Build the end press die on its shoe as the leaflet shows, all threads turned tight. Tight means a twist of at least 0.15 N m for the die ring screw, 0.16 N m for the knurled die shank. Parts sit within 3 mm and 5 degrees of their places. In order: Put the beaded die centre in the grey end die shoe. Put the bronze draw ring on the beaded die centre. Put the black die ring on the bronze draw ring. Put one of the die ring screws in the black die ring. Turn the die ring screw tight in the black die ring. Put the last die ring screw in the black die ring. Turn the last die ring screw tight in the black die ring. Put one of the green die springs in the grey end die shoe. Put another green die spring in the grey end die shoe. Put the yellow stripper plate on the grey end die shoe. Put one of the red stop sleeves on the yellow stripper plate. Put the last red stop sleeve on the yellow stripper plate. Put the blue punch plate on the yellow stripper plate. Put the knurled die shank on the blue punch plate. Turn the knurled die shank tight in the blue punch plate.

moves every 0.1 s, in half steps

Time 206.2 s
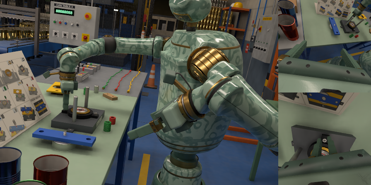C515 R433607548502600500461501592019e466539611 L508566421434559546548486587110e603566425

R504500500500394500500
R502500501499394502500
R502500501498394499500
R502500501498396499500
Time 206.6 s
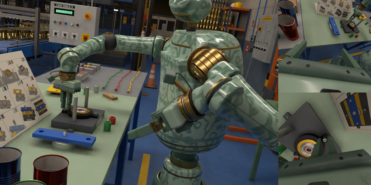C515 R433607548502600501407501537019e465535610 L508566421434559546548486587110e603566425

R500500500498396499500
R500500500498394499500
R501500503498394499500
R501500503497402501500
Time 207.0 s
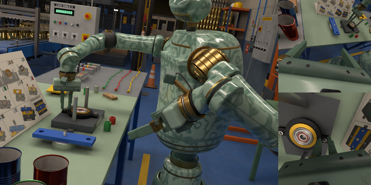C515 R433607548502600501408502461019e465532609 L508566421434559546548486587110e603566425

R499500502500438500500
R499500502500478500500
hold
hold
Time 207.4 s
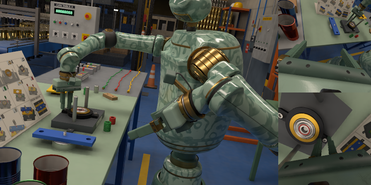C515 R433607548502600500422502437019e465532609 L508566421434559546548486587110e603566425

R500500500500500500490
hold
hold
hold
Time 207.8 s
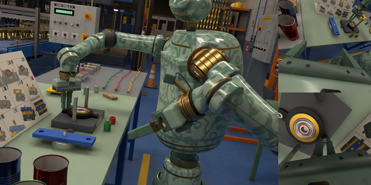C515 R433607548502600500422502437012e465532609 L508566421434559546548486587110e603566425

R502500501500508500496
R502500501502544501500e500512504
R502500501502582501500
R502500501502602501500
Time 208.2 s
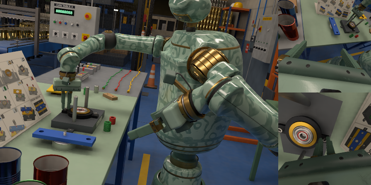C515 R433607548501600500407502464011e465533609 L508566421434559546548486587110e603566425

R502500501500606500500
R502500501501606498500
R502500501503606499500
R502500501503606499500
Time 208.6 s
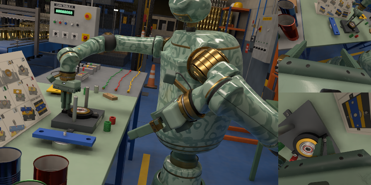C515 R433607548502600500409502541012e465536610 L508566421434559546548486587110e603566425

R502500501502606501500
R500500500502606501500
R500500500502606501500
R500500500502606501500
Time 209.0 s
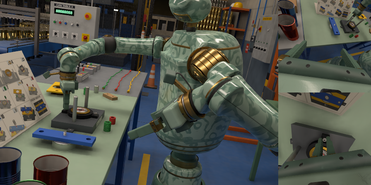C515 R433607548502600501464500593012e466539611 L508566421434559546548486587110e603566425

R500500500500606500500
R502500501500606500500
R502500501502606501500
R502500501502606501500
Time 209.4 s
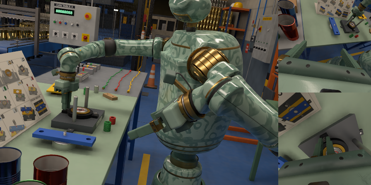C515 R433607548501600500549499587012e466542611 L508566421434559546548486587110e603566425

R500500500502606501500
R500500500503606499500e505526499
R502500501501606498500
R503500499500606500500
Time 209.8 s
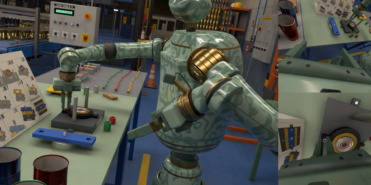C515 R433607548502600500597498526011e467547611 L508566421434559546548486587110e603566425

R503500499502604501500
R501500498502604501500
R501500498500606500500
R502500497500606500500
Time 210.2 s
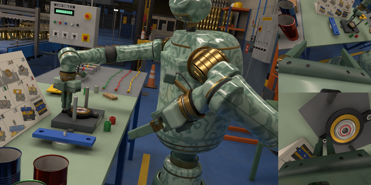C515 R433607548502600501587499451012e468552611 L508566421434559546548486587110e603566425

R499500497500598500500
R499500497500562500500
hold
R498500499500504500500
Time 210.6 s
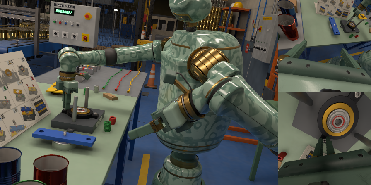C515 R433607548502600501563499422011e468554610 L508566421434559546548486587110e603566425

hold
hold
R500500500499498502508
hold
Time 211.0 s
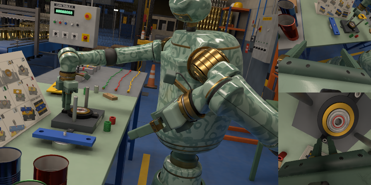C515 R433607548502600501563500422019e468554610 L508566421434559546548486587110e603566425

hold
hold
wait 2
R500482500
R498466503501498498500
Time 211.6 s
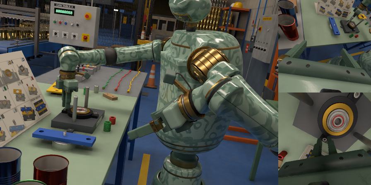C515 R433605548502600501563499422019e468554611 L508566421434559546548486587110e603566425

R493464516505486496500
R485476533510472494500
R476488548516458493500
R471498560520450493500
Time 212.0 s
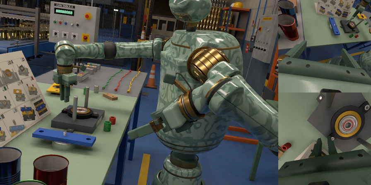C515 R429601556505599510580502440019e467546611 L508566421434559546548486587110e603566425

R468504565521446496500
R467506567523444497500
R467510567523442500500
R464512565524442503500
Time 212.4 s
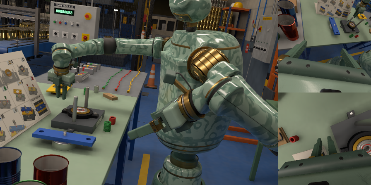C515 R422603570498596527597508479019e466540612 L508566421434559546548486587110e603566425

R462512564525442505500
R457510561524442507500
R451508555522444511500e503484523
R442502547521444512500e504484521
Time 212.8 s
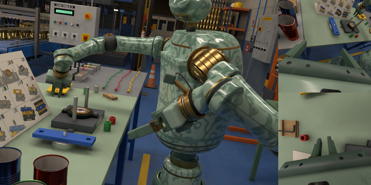C515 R411605583478590538596514523019e466537617 L508566421434559546548486587110e603566425

R435496538518444513500e504490521
R431492529517444515500e504488521
R428490523515442518500e505488524
R426488514514442520500e509496528
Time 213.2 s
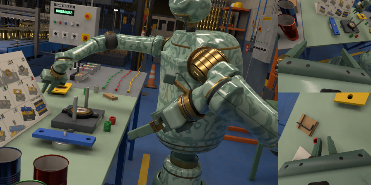C515 R396604588453581534576518563019e467535621 L508566421434559546548486587110e603566425

R426488512510444522500e509506531
R425490509507444523500
R426494507506442525500
R429498506505444524500
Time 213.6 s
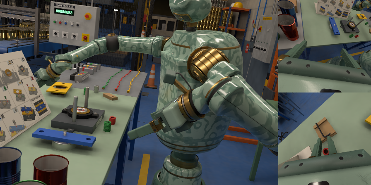C515 R380602590430570513540523589019e469538628 L508566421434559546548486587110e603566425

R437504504501450522500
R445508502499460518500
R461516503498476511500
R476518502
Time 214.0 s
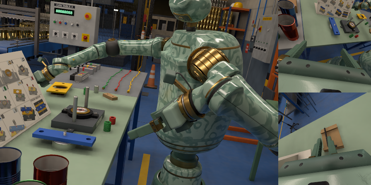C515 R370605591422563496515525596019e471544630 L508566421434559546548486587110e603566425

R491512499
hold
hold
hold
R497514498
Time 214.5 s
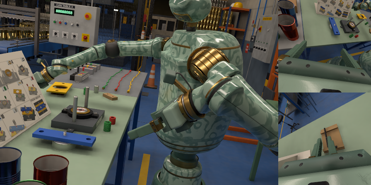C515 R369606591422562495515525596019e471546628 L508566421434559546548486587110e603566425

R493530496499498502500
R491534495
R489528498
R491524499
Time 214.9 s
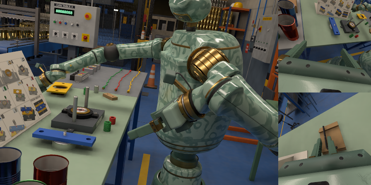C515 R367613590422562494514526596019e470550624 L508566421434559546548486587110e603566425

R492518498
R496510500
hold
hold
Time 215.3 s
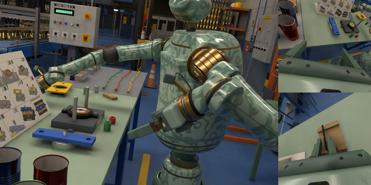C515 R366615590422562494514526596019e470552621 L508566421434559546548486587110e603566425

hold
R500500500500500500481
hold
hold
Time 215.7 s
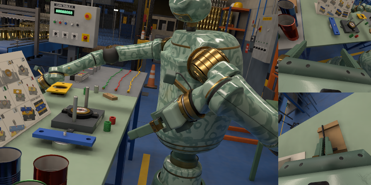C515 R366615590422562494514526596005e470553621 L508566421434559546548486587110e603566425

hold
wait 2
R500480500
R504462500499500497500
R522458502499508486500e495450520
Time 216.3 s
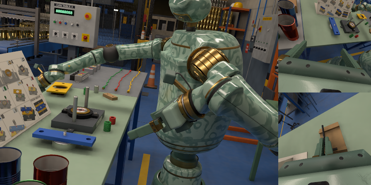C515 R366611590422562494514526596005e470550623 L508566421434559546548486587110e603566425

R545468499502516473500
R567476498501524459500
R584484492499528451500
R594484486496530444500
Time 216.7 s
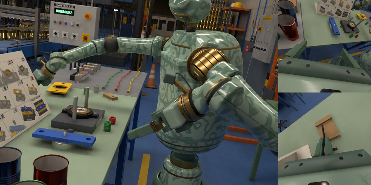C515 R379606589441580505535520592005e469538625 L508566421434559546548486587110e603566425

R596480480494530443500
R592474471492530444500
R589470464488532446500
R582466456483532446500
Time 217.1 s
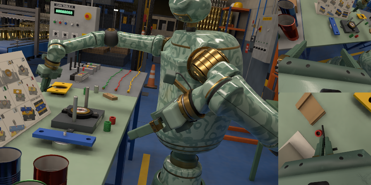C515 R399601584478597509560506580005e467531621 L508566421434559546548486587110e603566425

R577462448481532447500
R573460441478532447500
R567458435477530449500
R562460427473530451500
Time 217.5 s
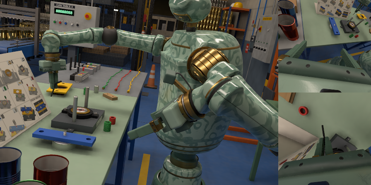C515 R412594574512599496575493566005e466528613 L508566421434559546548486587110e603566425

R558464423469532454500
R555474419467532454500
R551482419466530456500
R544500426468526464500
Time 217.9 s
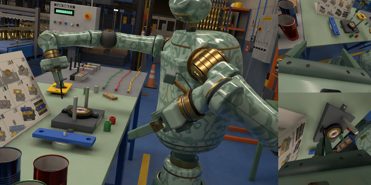C515 R426587555543584466584478549005e465533609 L508566421434559546548486587110e603566425

R535514442474522473500
R521524464484514484500
R510524483
R504516493
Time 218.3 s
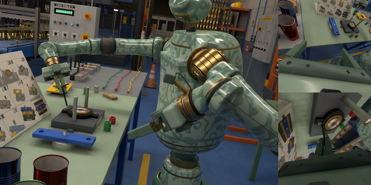C515 R430590547549573451586472544005e466541610 L508566421434559546548486587110e603566425

hold
hold
hold
hold
R499502502498502499500
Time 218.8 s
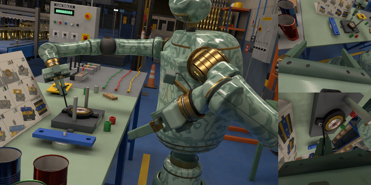C515 R431592546548573451586472543005e466541610 L508566421434559546548486587110e603566425

R496504502
R496506502
R499506502
R502504501
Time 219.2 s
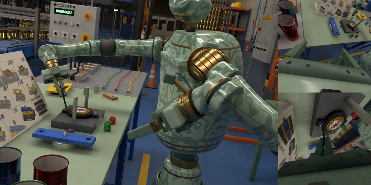C515 R430593546548572450586472543005e466542609 L508566421434559546548486587110e603566425

R500504500
R498504499
R497506498
R495506497
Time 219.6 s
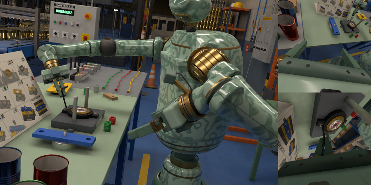C515 R430593546549572450586471543005e466542608 L508566421434559546548486587110e603566425

R495506497498500503500
R500506500496504511500
R507506504492508521500
R510506506491514527500
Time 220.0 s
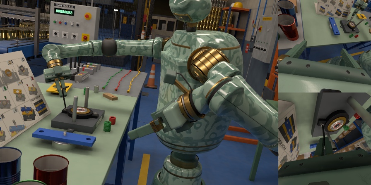C515 R430593547540574445590482540005e467543615 L508566421434559546548486587110e603566425

R513504505491518527500
R513506505492522525500
R510504506492526521500
R505500503496530511500
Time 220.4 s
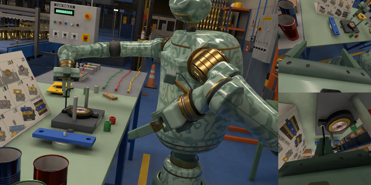C515 R433594548517575436597499524005e473546634 L508566421434559546548486587110e603566425

R502500501498532503500
R499500502500532500500
R499500502498534499500
R499500502497534501500
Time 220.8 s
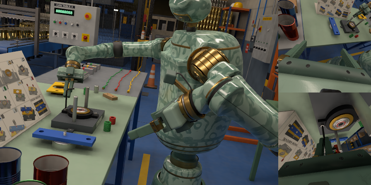C515 R433594548503575434600499503005e477547641 L508566421434559546548486587110e603566425

R499500502497534501500
R498500503498534499500e513490522
R500500504498536499500
R500500504500536500500
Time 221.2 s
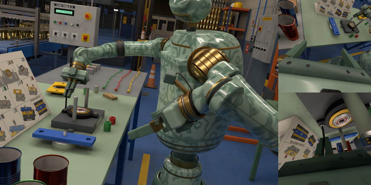C515 R433594548486573433598500479005e479546645 L508566421434559546548486587110e603566425

R500500504500534500500
R500500504500532500500e508512507
R503500499500526500500e513558498
R501498503501524498500e521590492
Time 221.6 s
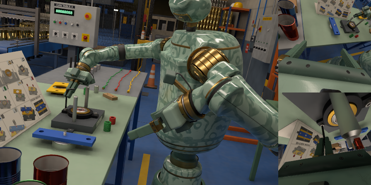C515 R433594547471573438590500457005e481551647 L508566421434559546548486587110e603566425

R500500504501516498500
hold
R500500504
hold
R500500504502498501500
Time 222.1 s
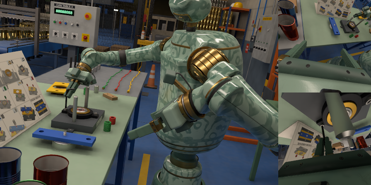C515 R433594548469573439589499453005e483558646 L508566421434559546548486587110e603566425

R500498504502486501500
R499498506502476501500
R500496504502476501500
R500494504502480501500
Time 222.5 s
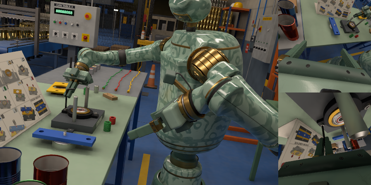C515 R433594548477572435594499466005e483558646 L508566421434559546548486587110e603566425

R500492504502482501500
R500488504502484501500
R501488503502486501500
R499492502502488501500
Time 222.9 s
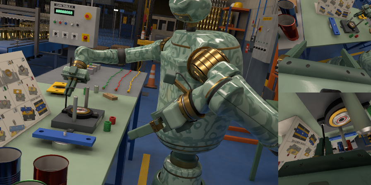C515 R433592548485573433597500477005e482556645 L508566421434559546548486587110e603566425

hold
hold
R502498501
hold
R502494501500496500500
